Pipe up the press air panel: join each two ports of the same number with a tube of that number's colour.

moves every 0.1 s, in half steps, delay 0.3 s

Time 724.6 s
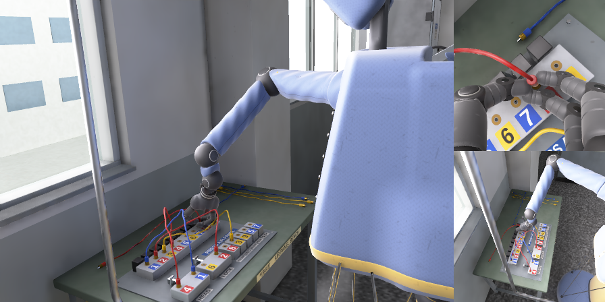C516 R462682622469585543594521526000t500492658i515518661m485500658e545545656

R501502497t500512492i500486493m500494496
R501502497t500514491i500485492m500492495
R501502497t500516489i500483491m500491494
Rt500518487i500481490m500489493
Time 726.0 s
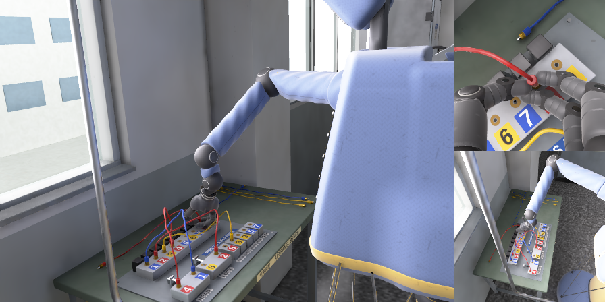C516 R462683622469585543594521526000t500492658i515518661m485499657e545546656

hold
hold
R505504494
hold
R504504492
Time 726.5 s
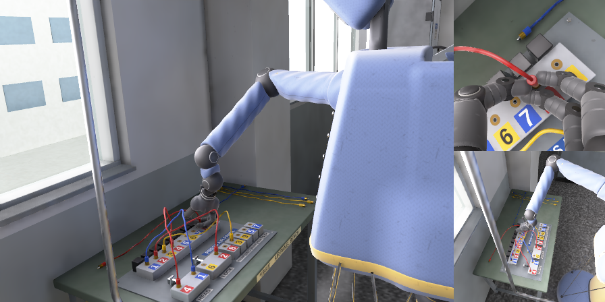C516 R462683622469585543594521526000t500492658i515518661m485499657e545546656

R506504492
hold
hold
hold
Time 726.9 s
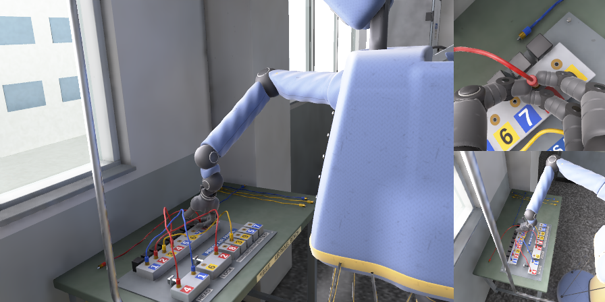C516 R462683622469585543594521526000t500492658i515518661m485499657e545546655

R506504494
R505504496497500499500
R503504495497500497500
R502504493
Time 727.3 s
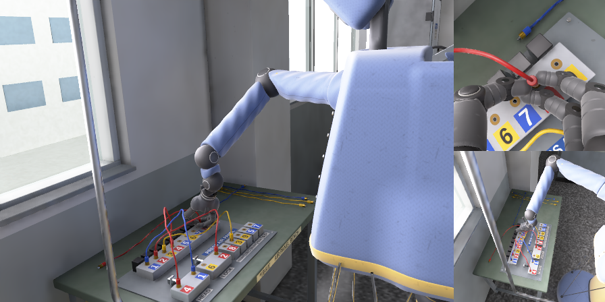C516 R462683622469585543594521526000t500492658i515518661m485499657e545546656

R504504492497500499500
hold
R506504492
hold
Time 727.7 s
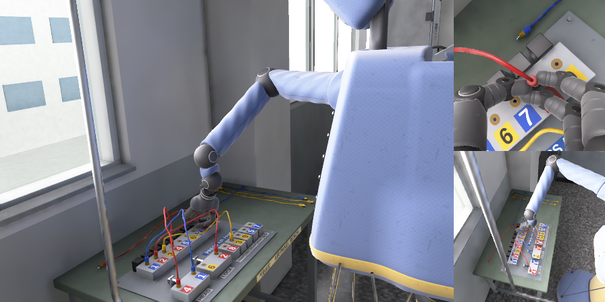C516 R462683622470586542594520526000t500492658i515518661m485499657e545546656

hold
hold
hold
hold
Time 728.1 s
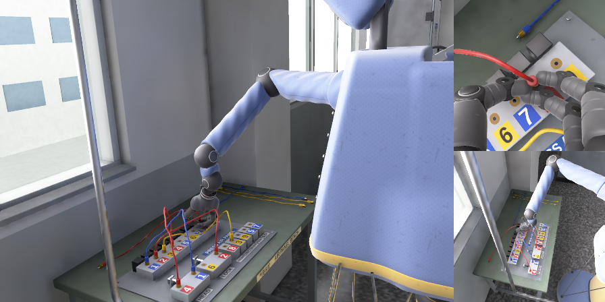C516 R462683622470586542594520526000t500492658i515518661m485498657e545546656

R505502494t500519486i500479489m500490493
R503498495t500510492i500486493m500499497
R503496495497502499500t500496498i500495497m500512501
R503496495495502497500t500490501i500499499m500518503
R501490497487500492500t500489501i500500499
R500482500477500486500t500491501m500510502
R501474502471502482500t500496500e534480517
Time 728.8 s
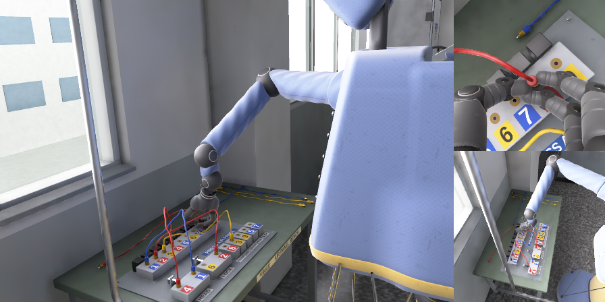C516 R462683621471587541595520525000t500489657i515517660m485504657e546546656

R501472502469502480500t500501500e529484514
R501476502471500482500t500502500e524492511
R502480499474500485500e517498507
R502486499484500490500e509498503
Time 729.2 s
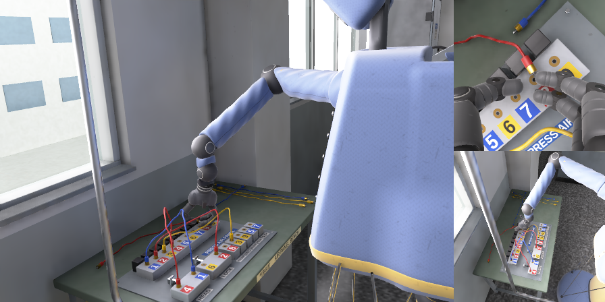C516 R463680621482595525597513522016t500479658i515517660m485517660e552542659

hold
hold
hold
hold
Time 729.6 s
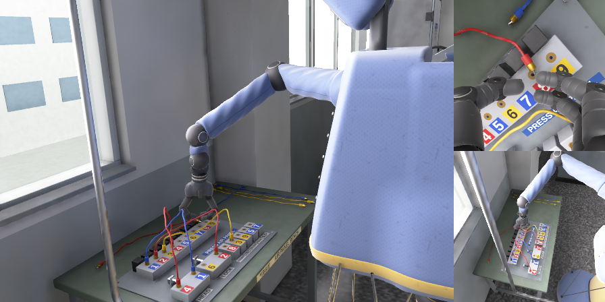C516 R463677622491599511598507520014t500481658i515517660m485517660e555540660

hold
hold
R502500499
hold
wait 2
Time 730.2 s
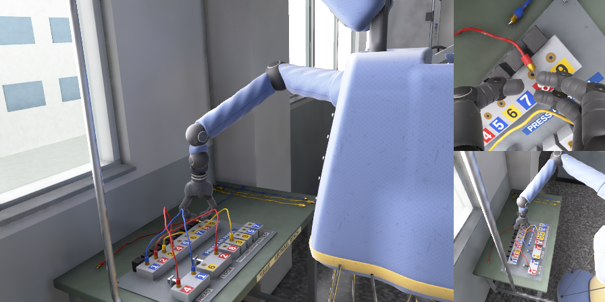C516 R463677622491599511598507520014t500481658i515517660m485517660e555540660

R498488501492498494500t500497500i500503500m500503500
R495482506483494484500
R492484513471490475500
R489490518462488466500
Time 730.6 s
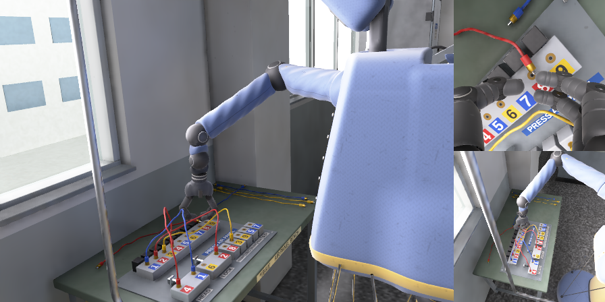C516 R463676622493599508598505521015t500481658i515518660m485518660e555540660

R487492519459486462500
R486494517462486464500
R489492512472490471500
R494492506483494478500e414502445
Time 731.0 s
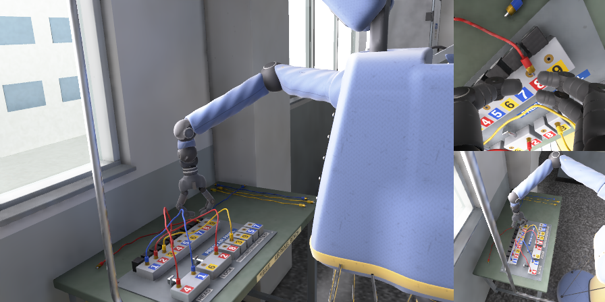C516 R462675625517597483595489530020t500478659i515520660m485520660e545542656

R501494502493496490500e446494460
hold
hold
R501498497500500500500
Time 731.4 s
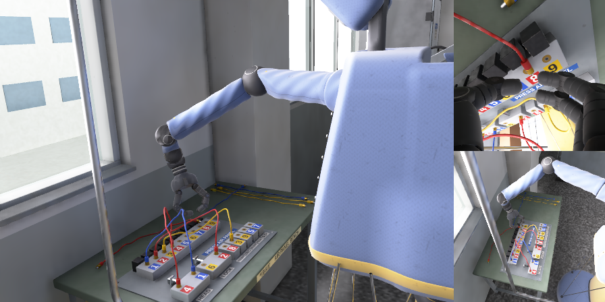C516 R461673627533589469590479538020t500478659i515520660m485520660e530541646

hold
R499500496
R501514496499498498500
R503528495496496495500
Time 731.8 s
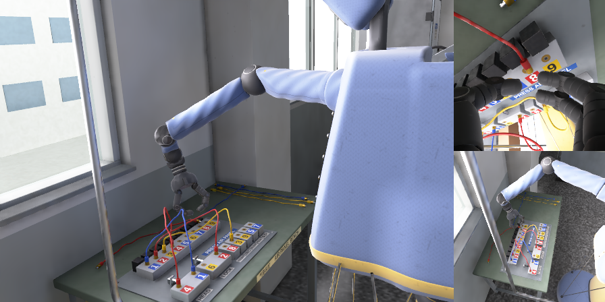C516 R461674627533589469590479538020t500478659i515520660m485520660e530542646

R501532496
R499530498499498496500
R501522497
R503514497
